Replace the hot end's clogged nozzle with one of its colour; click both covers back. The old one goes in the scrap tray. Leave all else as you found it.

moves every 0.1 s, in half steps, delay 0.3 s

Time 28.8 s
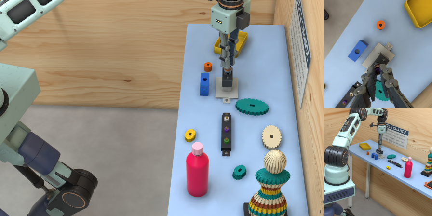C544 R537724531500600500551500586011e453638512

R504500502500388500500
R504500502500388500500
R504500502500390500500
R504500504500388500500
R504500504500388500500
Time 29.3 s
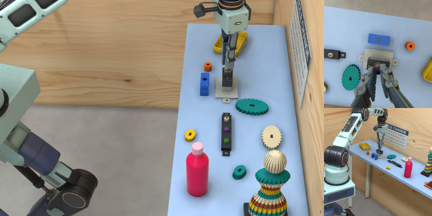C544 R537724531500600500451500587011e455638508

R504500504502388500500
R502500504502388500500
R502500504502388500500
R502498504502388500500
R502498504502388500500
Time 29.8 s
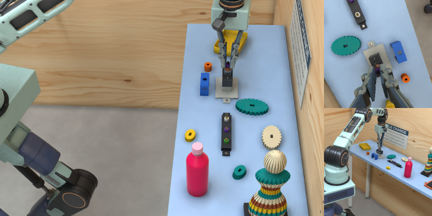C544 R538724530500600499400500501011e456638504

R502496506500388500500
R502494506500388500500e505502492
R500494504502388502500
R500492504502398500500
R500492504502436500500
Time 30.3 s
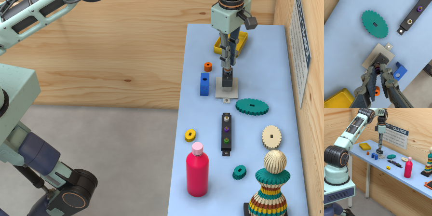C544 R538724531500600499449499414011e457638500

R500492504500476500500
R500492504500496500500
hold
R500494504502502500512
R500496504
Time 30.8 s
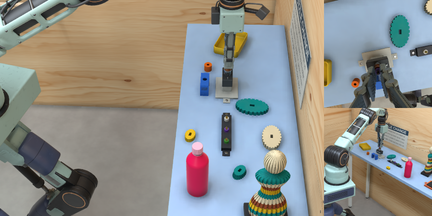C544 R538724531500600499497499400011e458638498

R500502502500508500500
R500506498500546500500
R500504498500588500500
R500500500500608500500
R500500502500612500500
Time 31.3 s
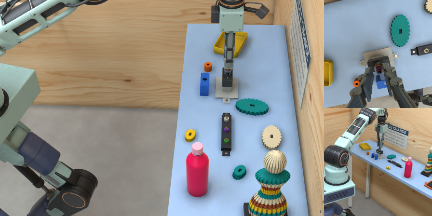C544 R538724531500600500482500402023e458638498

R500500500500612500500
R500500498500612500500
R498500500500612500500
R498500500500612500500
R500500500500610500500
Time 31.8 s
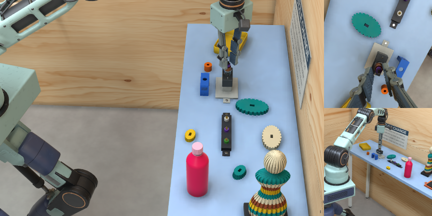C544 R538724531500600500407500464023e457638502

R500502498500612500500
R500502500500612500500e492500523
R500500500500610500500
R500500500500612500500
R500500498498612500500
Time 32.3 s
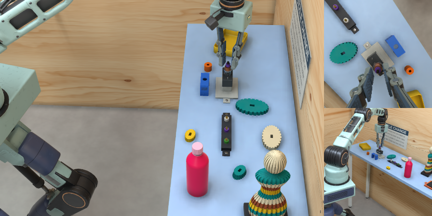C544 R538724531500600500422500563023e455637507

R500500500500612500500
R500500500500610498500
R500500498500610498500
R500500500500610500500
R500500500500612500500
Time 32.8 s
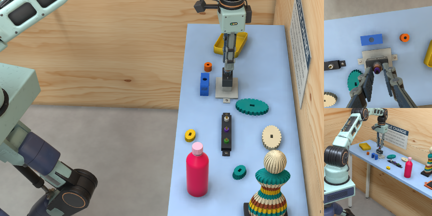C544 R538724531500600500516500599023e454638511

R500500500500612500500
R500500500500612500500
R500500500500612500500
R500500500500610498500
R500500500500612498500
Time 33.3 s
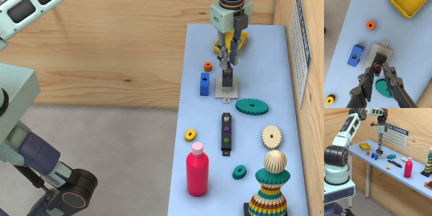C544 R538724531500600500593500536023e453640515

R500500500500610500500e495512518
R500500500500612500495
R500500502500610498500
R500500500500604498500
R500500500500566500500
